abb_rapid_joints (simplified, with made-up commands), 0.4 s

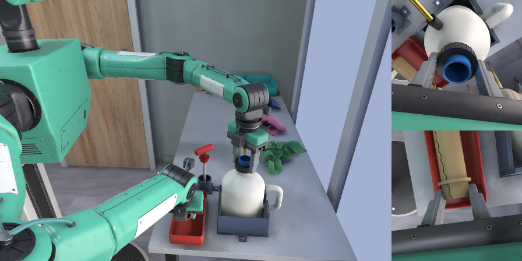R joints 86 60 -110 120 -93 47 -26, 474 -196 98, 5 44 -90, 99 -12 0, 36. L joints 86 -4 -86 59 85 -92 -82, 653 -120 211, -2 0 -100, 57 -82 -1, 55. Torso joints 677. Base. Camera 506 -775 685, 1 88 -48, 100 -3 -3
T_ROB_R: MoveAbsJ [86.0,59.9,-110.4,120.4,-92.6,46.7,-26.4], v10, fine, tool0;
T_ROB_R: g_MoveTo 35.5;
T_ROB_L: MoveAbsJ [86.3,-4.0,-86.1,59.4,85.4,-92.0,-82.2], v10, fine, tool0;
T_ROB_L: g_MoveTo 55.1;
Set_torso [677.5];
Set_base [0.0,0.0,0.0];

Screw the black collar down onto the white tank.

T_ROB_R: MoveAbsJ [85.9,60.0,-110.4,120.4,-92.6,46.6,-26.5], v10, fine, tool0;
T_ROB_R: g_MoveTo 23.2;
T_ROB_L: MoveAbsJ [86.7,-4.1,-86.9,59.3,85.9,-91.6,-138.3], v10, fine, tool0;
T_ROB_L: g_MoveTo 44.1;
